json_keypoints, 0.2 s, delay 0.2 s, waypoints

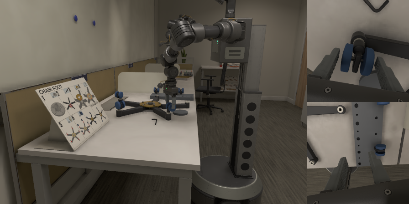R 452 -279 334, 1 0 -100, 10 -100 0, 38. L 433 289 91, 0 -1 -100, 49 -87 1, 65. Base. Camera 419 1599 429, 9 -97 -24, -100 -9 0
{"right": {"points": [450.8, -279.0, 453.6, 448.7, -250.1, 333.6, 454.3, -308.1, 333.7]}, "left": {"points": [432.7, 290.0, 210.5, 454.0, 252.0, 90.8, 411.7, 326.2, 90.2]}, "base": [0.0, 0.0, 0.000]}

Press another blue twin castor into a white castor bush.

{"right": {"points": [456.7, -288.6, 443.6, 450.4, -249.6, 323.5, 464.3, -327.6, 323.7]}, "left": {"points": [433.0, 290.1, 230.5, 454.0, 252.0, 110.8, 411.7, 326.2, 110.3]}, "base": [0.0, 0.0, 0.001]}
